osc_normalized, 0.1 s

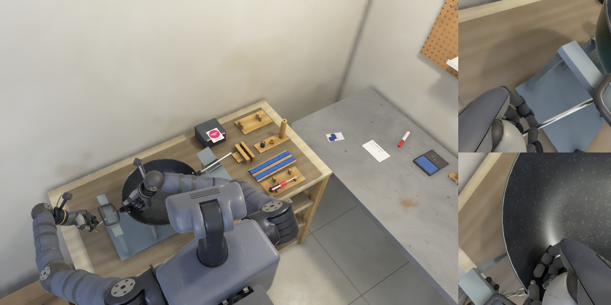R 547 118 177, 11 87 -49, 31 -50 -81, 3, tips 17 33 106, 18 60 107, 7 44 74, -10 40 66, -21 39 59. L 558 248 103, -68 -45 -58, -73 38 56, 0, tips 16 -39 105, 19 -53 107, 7 -45 63, -10 -43 56, -22 -41 51. Base. Camera -297 180 1478, 52 -33 -78, -51 -86 2

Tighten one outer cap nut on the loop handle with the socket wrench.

[0.000, 0.000, 0.000, 0.000, 0.000, 0.000, 0.94, 0.000, 0.000, 0.000, 0.000, 0.000, 0.000, 0.000, 0.000, 0.000, 0.000, 0.000, 0.000, 0.000, 0.000, 0.000, -0.002, -0.005, 0.003, 0.000, 0.000, 0.000, 0.99, 0.000, 0.000, 0.000, 0.000, 0.000, 0.000, 0.000, 0.000, 0.000, 0.000, 0.000, 0.000, 0.000, 0.000, 0.000, 0.000, 0.000, 0.000]
